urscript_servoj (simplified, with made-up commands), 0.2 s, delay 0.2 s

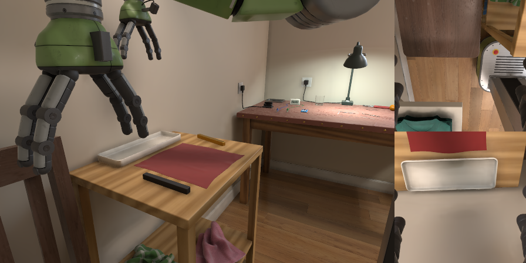R joints -22 47 38 23 127 139 59, 635 25 331, 0 0 -100, 0 100 0, 126, tips 18 -74 147, 18 74 147, -18 74 147, -18 -74 147. L joints 35 -41 86 63 52 -138 107, 357 392 201, 0 0 -100, 0 -100 0, 126, tips 18 74 147, 18 -74 147, -18 -74 147, -18 74 147. Torso joints 807. Base. Camera 78 572 298, 51 -81 -27, -85 -53 -1
right: servoj([-0.3820, 0.8262, 0.6628, 0.4052, 2.2091, 2.4301, 1.0210])
right: rq_move(0)
right: set_thumb([0.018, -0.074, 0.147])
right: set_index([0.018, 0.074, 0.147])
right: set_middle([-0.018, 0.074, 0.147])
right: set_ring([-0.018, -0.074, 0.147])
left: servoj([0.6135, -0.7186, 1.5080, 1.0963, 0.9161, -2.4087, 1.8730])
left: rq_move(0)
left: set_thumb([0.018, 0.074, 0.147])
left: set_index([0.018, -0.074, 0.147])
left: set_middle([-0.018, -0.074, 0.147])
left: set_ring([-0.018, 0.074, 0.147])
set_torso([0.807])
set_base([0.000, 0.000, 0.0000])

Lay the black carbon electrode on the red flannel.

right: servoj([-0.3814, 0.8380, 0.6528, 0.4023, 2.2102, 2.4287, 1.0212])
left: servoj([0.6104, -0.7155, 1.5157, 1.0885, 0.9206, -2.4155, 1.8808])
set_torso([0.780])
